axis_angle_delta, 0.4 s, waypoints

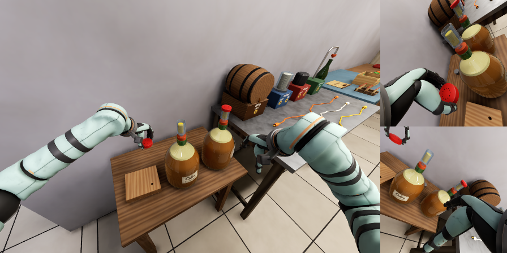R 385 -256 1041, 0 0 -100, 100 0 0, 81, tips 13 -10 103, 18 89 104, 3 90 105. L 560 87 985, 0 0 -100, -88 48 0, 40, tips 12 -12 105, 18 -65 105, 3 -64 105. Base. Camera 145 -16 1386, 77 -14 -63, -17 -99 2

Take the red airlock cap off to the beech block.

right position: 0.0 0.0 0.0
left position: -1.0 4.5 -8.8; rotation: 0.58 0.81 0.11 0.2; gripper: 2.5; thumb: 0.1 -1.9 -0.4; index: 0.0 1.1 -0.2; middle: 0.0 0.8 -0.2
base: 0.0 0.0 0.0
